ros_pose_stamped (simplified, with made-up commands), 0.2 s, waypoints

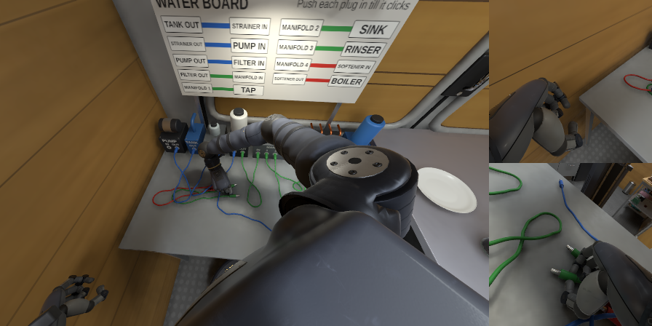R 412 -245 -4, -10 -21 -97, -91 42 0, 2, tips 18 34 106, 18 58 108, 6 43 66, -10 40 59, -21 40 54. L 368 242 152, 18 -46 -87, -93 -36 0, 14, tips 17 -27 106, 17 -67 108, 7 -43 75, -10 -40 66, -22 -39 59. Base. Head -43 54. Camera 103 -50 703, 43 -40 -81, -68 -73 0
right_pose: {position: {x: 0.4122, y: -0.2455, z: -0.0044}, orientation: {x: 0.534, y: -0.837, z: 0.061, w: 0.098}}
right_gripper: {position: 0.0022}
right_thumb: {thumb_x: 0.0175, thumb_y: 0.0337, thumb_z: 0.1061}
right_index: {index_x: 0.0182, index_y: 0.0585, index_z: 0.1079}
right_middle: {middle_x: 0.0065, middle_y: 0.0433, middle_z: 0.0663}
right_ring: {ring_x: -0.0101, ring_y: 0.0405, ring_z: 0.0592}
right_little: {little_x: -0.0209, little_y: 0.0403, little_z: 0.0537}
left_pose: {position: {x: 0.3684, y: 0.2422, z: 0.1523}, orientation: {x: 0.798, y: -0.544, z: 0.213, w: 0.145}}
left_gripper: {position: 0.0136}
left_thumb: {thumb_x: 0.0172, thumb_y: -0.0266, thumb_z: 0.1065}
left_index: {index_x: 0.0174, index_y: -0.0670, index_z: 0.1075}
left_middle: {middle_x: 0.0067, middle_y: -0.0434, middle_z: 0.0747}
left_ring: {ring_x: -0.0099, ring_y: -0.0400, ring_z: 0.0662}
left_little: {little_x: -0.0216, little_y: -0.0388, little_z: 0.0593}
base: {forward: 0.0000, left: 0.0000, turn_left: 0.000}
head: {pan: -0.753, tilt: 0.948}

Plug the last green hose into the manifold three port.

right_pose: {position: {x: 0.4124, y: -0.2469, z: -0.0045}, orientation: {x: 0.534, y: -0.837, z: 0.061, w: 0.097}}
right_gripper: {position: 0.0000}
right_thumb: {thumb_x: 0.0185, thumb_y: 0.0417, thumb_z: 0.1031}
right_index: {index_x: 0.0203, index_y: 0.0505, index_z: 0.1039}
right_middle: {middle_x: 0.0065, middle_y: 0.0432, middle_z: 0.0643}
right_ring: {ring_x: -0.0101, ring_y: 0.0414, ring_z: 0.0568}
right_little: {little_x: -0.0211, little_y: 0.0408, little_z: 0.0524}
left_pose: {position: {x: 0.3686, y: 0.2423, z: 0.1520}, orientation: {x: 0.798, y: -0.544, z: 0.213, w: 0.146}}
left_gripper: {position: 0.0138}
left_thumb: {thumb_x: 0.0172, thumb_y: -0.0267, thumb_z: 0.1065}
left_index: {index_x: 0.0172, index_y: -0.0662, index_z: 0.1075}
left_middle: {middle_x: 0.0067, middle_y: -0.0434, middle_z: 0.0748}
left_ring: {ring_x: -0.0099, ring_y: -0.0404, ring_z: 0.0661}
left_little: {little_x: -0.0212, little_y: -0.0388, little_z: 0.0589}
head: {pan: -0.750, tilt: 0.948}
